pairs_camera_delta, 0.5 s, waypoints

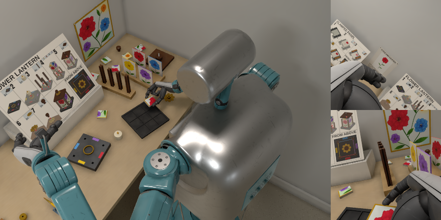R -73 -50 1552, -63 75 21, -59 -64 50, 29, tips 15 15 124, 15 73 125, 6 45 62. L -335 57 846, -2 -55 83, 92 -33 -19, 96, tips 15 12 123, 21 -106 124, 4 -106 125. Base. Camera 1279, -2 -60 -80

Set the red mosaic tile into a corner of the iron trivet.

R: position x=-56 y=+36 z=+2 rotation rx=-0.1 ry=-2.0 rz=-2.7 grip=-15 thumb thumb_x=+1 thumb_y=+9 thumb_z=-1 index index_x=+1 index_y=-9 index_z=-1 middle middle_x=+0 middle_y=+0 middle_z=+0 | L: position x=+0 y=+0 z=+0 | base forward=+0 left=+0 turn_left=+0.0
